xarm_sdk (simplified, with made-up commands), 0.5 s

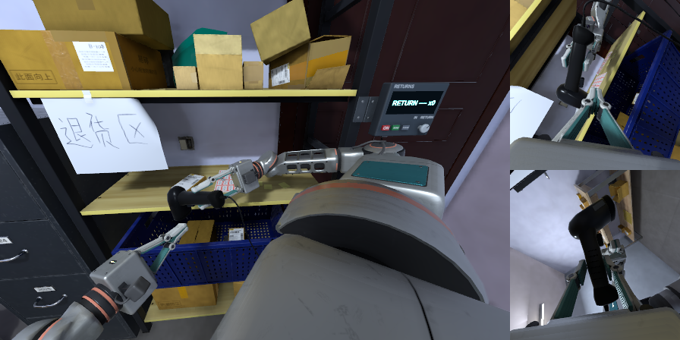R 420 -359 148, 38 92 -10, -36 4 -93, 39. L 439 -283 78, 14 -99 -3, -34 -2 -94, 0. Camera 93 -80 433, 43 -78 -45, -88 -48 0
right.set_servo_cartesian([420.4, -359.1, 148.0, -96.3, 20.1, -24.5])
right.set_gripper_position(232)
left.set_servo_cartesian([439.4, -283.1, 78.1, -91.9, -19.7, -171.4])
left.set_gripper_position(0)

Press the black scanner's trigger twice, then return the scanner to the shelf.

right.set_servo_cartesian([422.5, -349.7, 149.3, -94.0, 20.7, -23.0])
right.set_gripper_position(175)
left.set_servo_cartesian([439.0, -283.4, 75.8, -90.0, -20.0, -172.1])
left.set_gripper_position(1)
